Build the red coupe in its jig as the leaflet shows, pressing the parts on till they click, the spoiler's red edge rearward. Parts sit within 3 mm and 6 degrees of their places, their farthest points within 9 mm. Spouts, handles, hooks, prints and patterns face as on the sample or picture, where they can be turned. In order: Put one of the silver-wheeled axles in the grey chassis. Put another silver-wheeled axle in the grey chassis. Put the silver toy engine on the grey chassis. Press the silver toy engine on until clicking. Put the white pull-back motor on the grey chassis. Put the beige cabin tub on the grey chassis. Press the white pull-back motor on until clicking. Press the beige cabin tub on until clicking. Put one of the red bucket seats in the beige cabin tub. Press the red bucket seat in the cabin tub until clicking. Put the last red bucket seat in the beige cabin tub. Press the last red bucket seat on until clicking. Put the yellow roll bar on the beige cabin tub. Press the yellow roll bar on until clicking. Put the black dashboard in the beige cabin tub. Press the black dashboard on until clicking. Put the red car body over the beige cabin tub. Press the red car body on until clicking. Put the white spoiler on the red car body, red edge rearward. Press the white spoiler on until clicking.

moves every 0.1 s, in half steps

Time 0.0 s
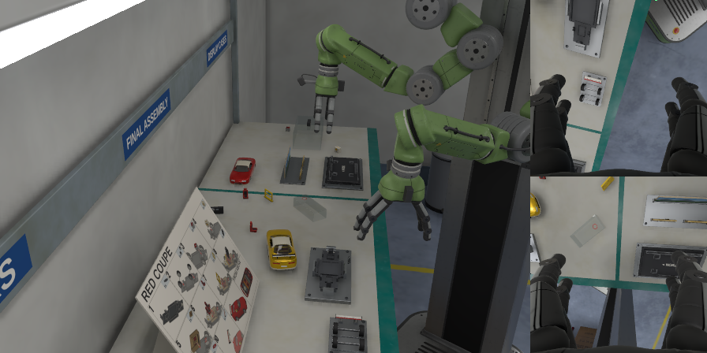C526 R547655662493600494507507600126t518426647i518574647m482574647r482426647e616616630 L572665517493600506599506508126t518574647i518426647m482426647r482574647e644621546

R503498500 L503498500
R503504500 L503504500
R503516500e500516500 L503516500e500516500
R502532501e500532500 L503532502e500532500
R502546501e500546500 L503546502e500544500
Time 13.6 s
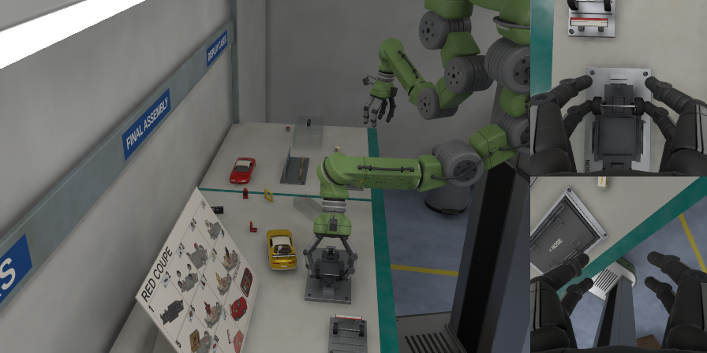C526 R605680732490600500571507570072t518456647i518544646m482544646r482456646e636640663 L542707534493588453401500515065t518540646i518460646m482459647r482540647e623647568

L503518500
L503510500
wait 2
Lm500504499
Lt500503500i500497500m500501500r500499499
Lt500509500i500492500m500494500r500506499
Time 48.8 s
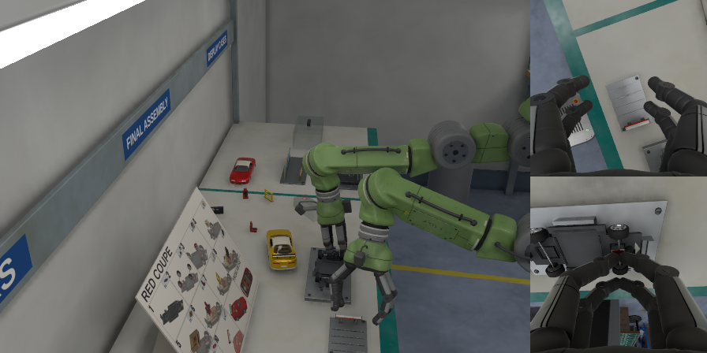C526 R549705562520598497516500599000t518494646i518509647m482505645r482497645e613631558 L550689479483593467412501548072t518544647i518456647m482456647r482544647e630641468

hold
hold
R504500498i500447448m500452453r500548451
R504498498t500531478i500456464m500461468r500539467
R504486498t500510493i500481489m500485491r500514491
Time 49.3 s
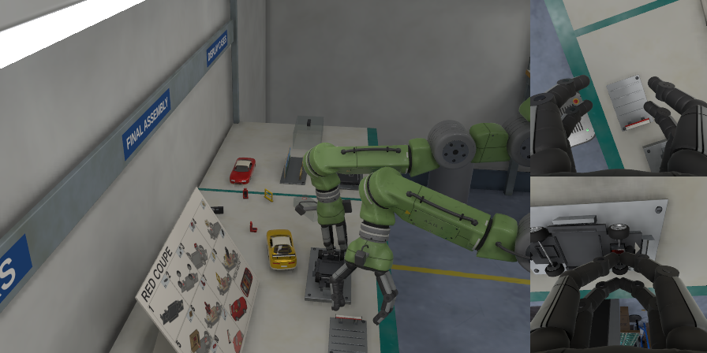C526 R550705561520598497516500599000t518494646i518509647m482506645r482497645e613630558 L550689479483593467412501548072t518544647i518456647m482456647r482544647e631641468

R504476498t500493500i500503499m500507501r500491501
R504478498t500491500i500507500m500509501r500489501
Rt500491501i500509501m500509502
R503496500t500495501
Rt500499501i500502501
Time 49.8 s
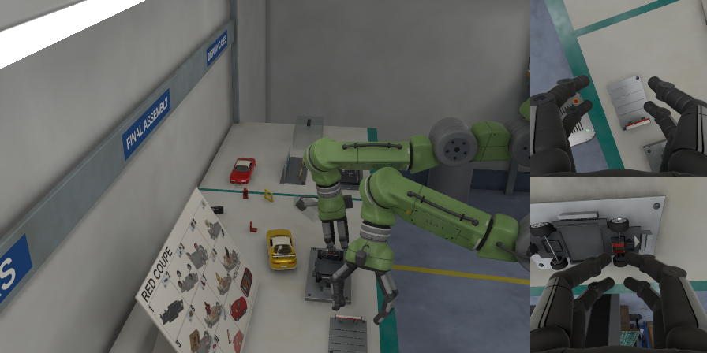C526 R550702561520598497516500599016t518484647i518516646m482515646r482486646e614629558 L550689479483593467412500548072t518544647i518456647m482456647r482544647e631641468

Rt500501500
Ri500499500
R502498501
hold
hold
hold
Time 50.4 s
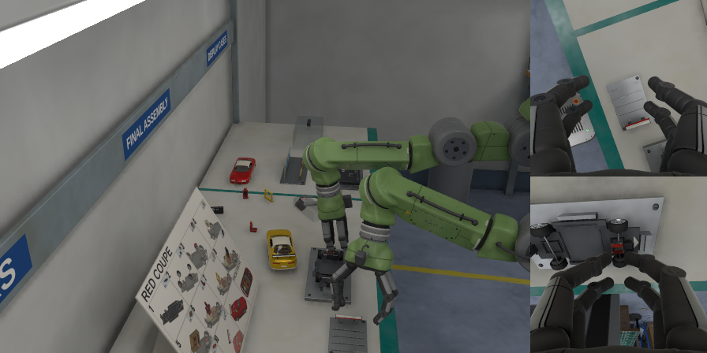C526 R550702562521598497516500599014t518485646i518515647m482515647r482485646e613629558 L550689479483593467412501548072t518544647i518456647m482456647r482544647e631641468

R500476497498492503500t500494500i500506500m500506500r500494500
R495452494494484505500t500489500i500511500m500511500r500489500e503490500 Le497498500
R486442485489470509500e498488499
R481450479486458510500r500493500e494490498 Le497496500
R481462479488458511500
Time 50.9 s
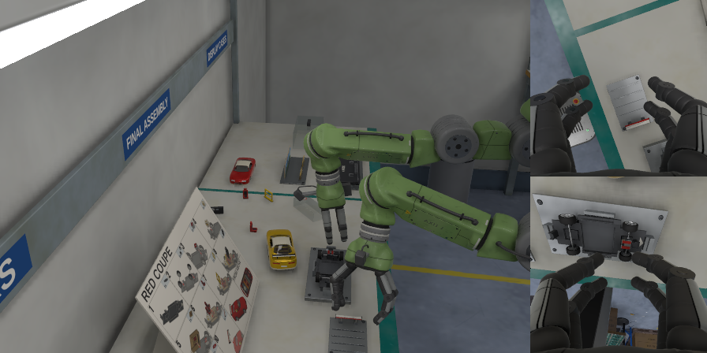C526 R548693560517598494501506600033t518475647i518524647m482524647r482476646e614627557 L550689479483593467412501548072t518544647i518456647m482456647r482544647e631641468

R484478484491468509500
R493490493495484504500
hold
R503498500499500502500
hold
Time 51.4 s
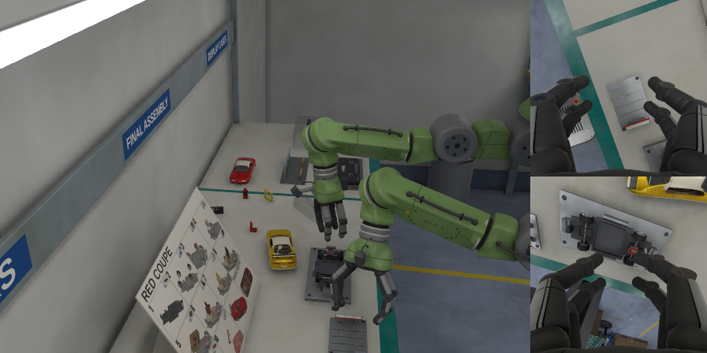C526 R544689557513599491482511598036t518474647i518526647m482526647r482474646e614626557 L550689479483593467412501548072t518544647i518456647m482456647r482544647e631641468

hold
hold
hold
B502498498
B506494492
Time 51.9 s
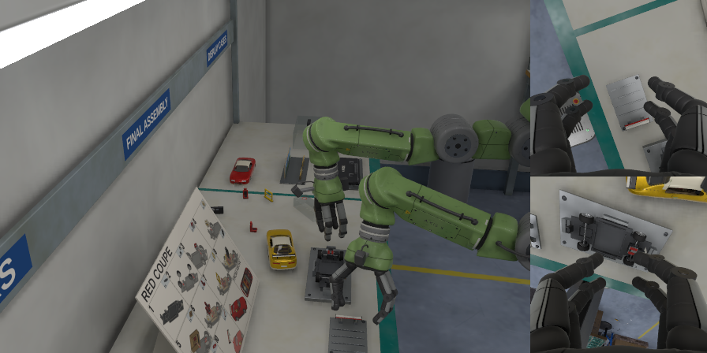C526 R544689558513599491482511598036t518474647i518526647m482526647r482474646e614626558 L550689480483593467412500548072t518544647i518456647m482456647r482544647e631641468

B513488483
B520482473
B526475464
B532469455
B537463448
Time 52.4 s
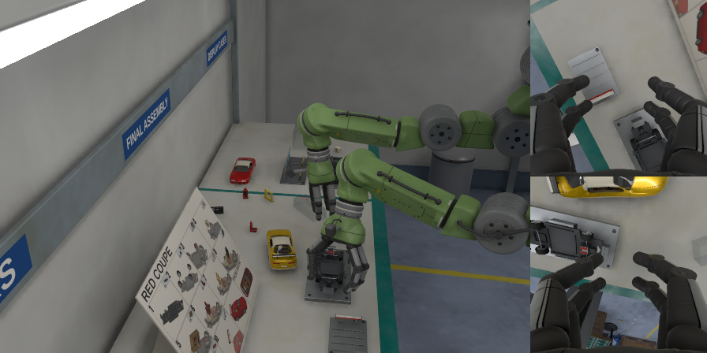C526 R541689587512599490494511599036t518474647i518526647m482526647r482474646e611626576 L538689509479593470419500558072t518544647i518456647m482456647r482544647e618641485

B542458441
B545454436
B548451432
B550449429
B551448426
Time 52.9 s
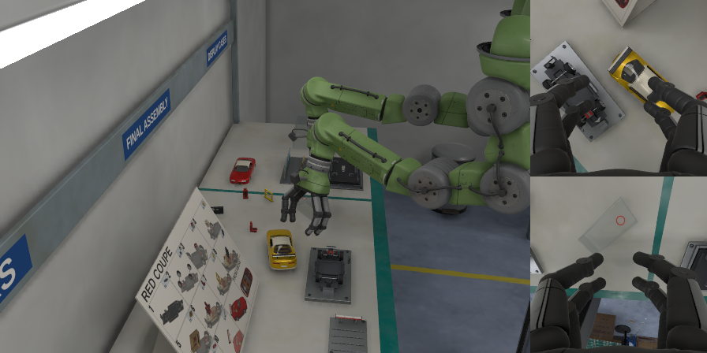C526 R546689647509599487518511598036t518474647i518526647m482526647r482474646e611626618 L525689572472593476435501576072t518544647i518456647m482456647r482544647e598641528

B551447426
B551447427
B550449429
B548451431
B545454436
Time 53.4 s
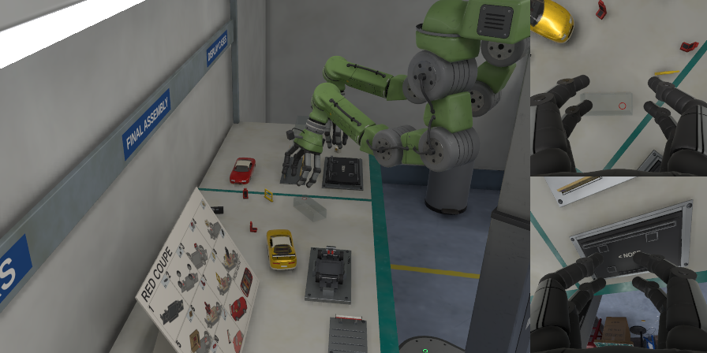C526 R568690707505599485542511590036t518474646i518526647m482526647r482474646e623626663 L528689641467593483456501590072t518544647i518456647m482456647r482544647e587641579

B541459442
B536464449
B531470456
B526475464
B519482473
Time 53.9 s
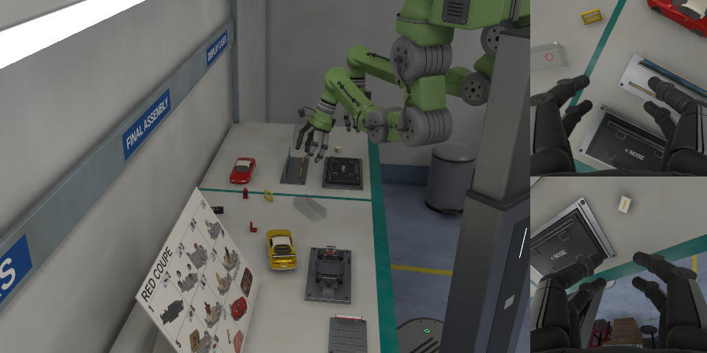C526 R589690742503599484556512582036t518474646i518526647m482526647r482474646e638626691 L539689683465593488471501596072t518544647i518456647m482456647r482544647e588641615

B513488483
B506495492
hold
hold
hold
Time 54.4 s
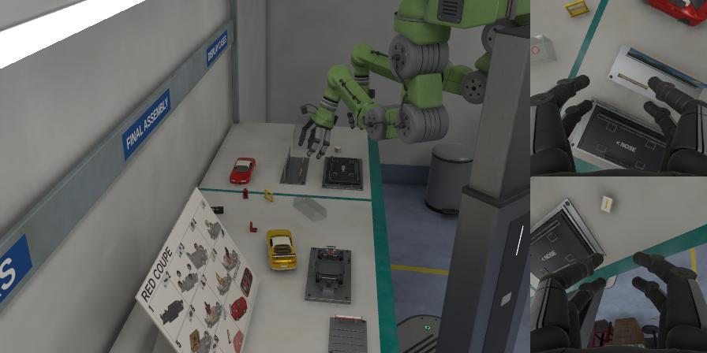C526 R592689746502599485558511581036t518474646i518526647m482526647r482474646e641626696 L540689688464593490473500596072t518544647i518456647m482456647r482544647e588641622

hold
hold
hold
hold
hold
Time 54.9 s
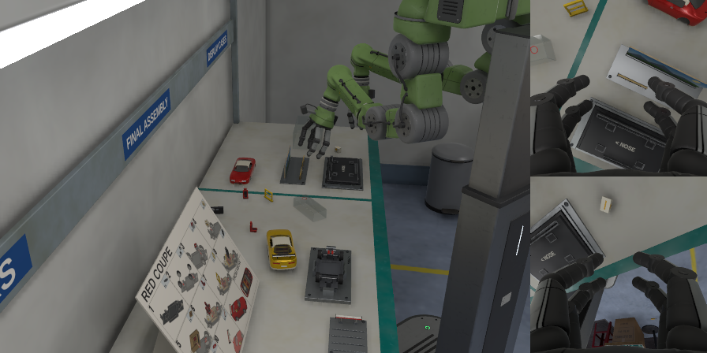C526 R592690746502599485558511581036t518474646i518526647m482526647r482474646e641626697 L540689688464593489473501596072t518544647i518456647m482456647r482544647e588641622

hold
R492502497501488506500
R483506500500476510500
R470512504501460516500
R462516505503450520500
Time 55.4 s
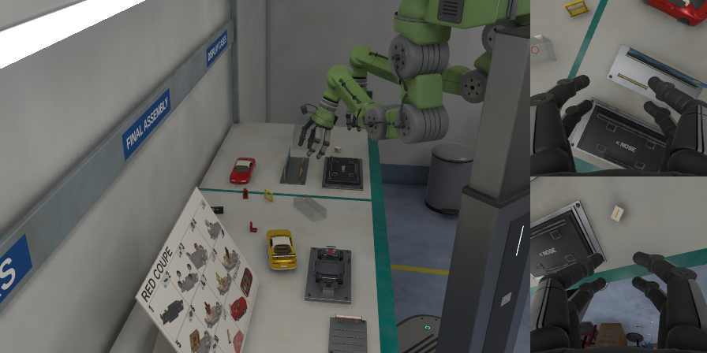C526 R587691747498599485539515591036t518474646i518526647m482526647r482474646e640628697 L540689688464593490473501596072t518544647i518456647m482456647r482544647e588641622

R457518506505444523500
R455518505509440526500
R453518504512438525500
R453522504512440525500
R455526505513440524500
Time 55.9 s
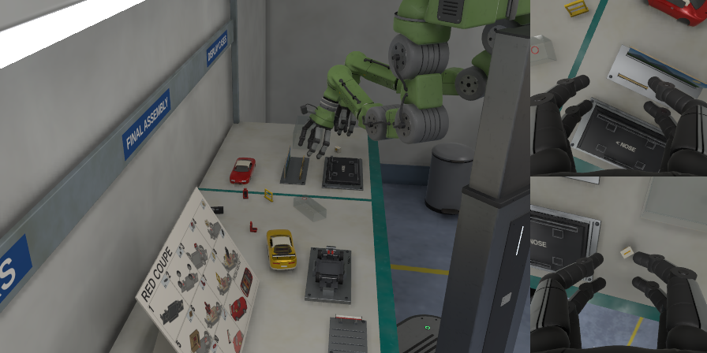C526 R575697749484598488485510598036t518474646i518526647m482526647r482474646e637633698 L540689688464593490473500596072t518544647i518456647m482456647r482544647e588641622

R458534504514444522500
R469540503512456518500
R480540501508472513500
R491524499505486506500
R498508499
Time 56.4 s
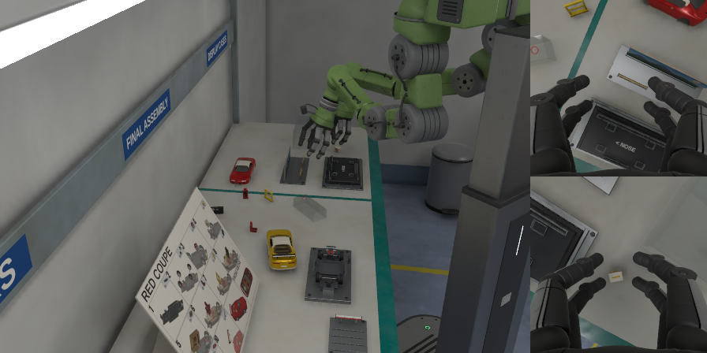C526 R568705749477597489457500590036t518474646i518526647m482526647r482474646e635636699 L540689688464593490473501596072t518544647i518456647m482456647r482544647e588641622

hold
hold
hold
hold
R505504493499488502500
R507510490497478500500
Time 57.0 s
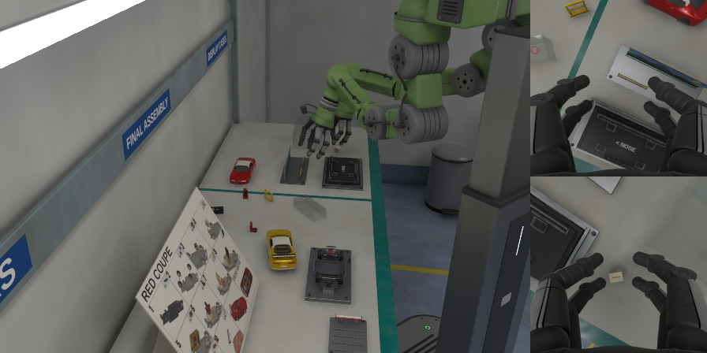C526 R569706749477596488452500588036t518474646i518526647m482526647r482474646e635637700 L540689688464593490473501596072t518544647i518456647m482456647r482544647e588641622

R507518490498474499500
R506522492500478500500
R505528493500486500500
R503528495
R502518497
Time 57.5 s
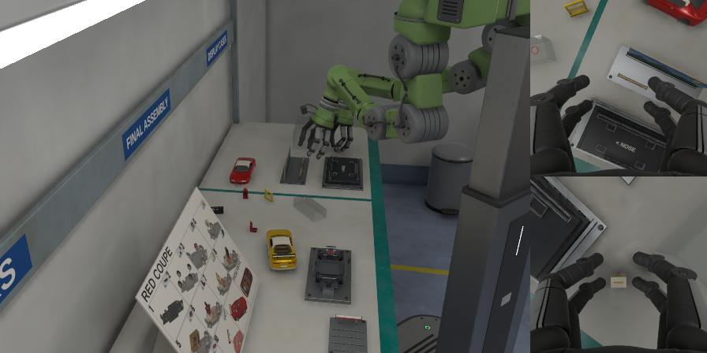C526 R570712748479597484441501581036t518474646i518526647m482526647r482474646e634636701 L540689688464593490473501596072t518544647i518456647m482456647r482544647e588641622

hold
hold
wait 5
Rt500505500i500495500m500495500r500505500
R502496497
Rt500505500i500495500m500495500
